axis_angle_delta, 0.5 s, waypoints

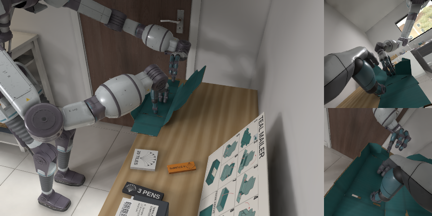R 671 88 822, 0 0 -100, 7 100 0, 75, tips 21 10 153, 30 106 154, 6 105 154. L 692 288 878, 5 -79 -62, -5 61 -79, 80, tips 22 -8 153, 30 -108 155, 6 -108 155. Base. Camera 938 -922 1593, -19 77 -60, 97 25 2

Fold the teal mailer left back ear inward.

right position: -0.1 -0.1 -1.2; rotation: -0.12 0.96 0.27 0.3; gripper: 7.4; thumb: 0.0 0.1 0.0; index: 0.0 0.1 0.0; middle: 0.0 0.1 0.0
left position: 8.2 -0.3 -1.7; rotation: 1.00 0.04 -0.02 2.2; gripper: 8.0; thumb: 0.0 0.0 0.0; index: 0.0 0.0 0.0; middle: 0.0 0.0 0.0
base: 0.0 0.0 0.0
